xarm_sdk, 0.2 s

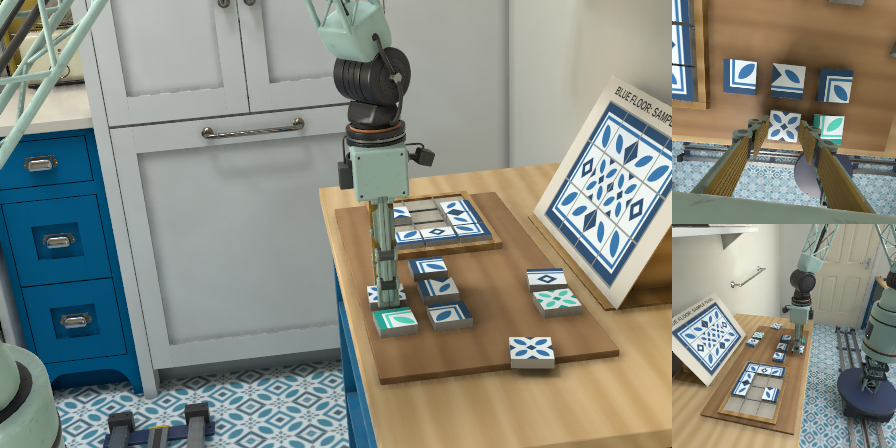R 586 381 46, 0 0 -100, -6 -100 0, 57. Camera 420 -867 667, 7 92 -38, 99 -11 -8
arm.set_servo_cartesian([585.6, 381.4, 46.1, 179.8, -0.2, -3.4])
arm.set_gripper_position(277)

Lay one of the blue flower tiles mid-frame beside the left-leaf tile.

arm.set_servo_cartesian([585.6, 381.4, 47.6, 179.9, -0.2, -3.4])
arm.set_gripper_position(258)
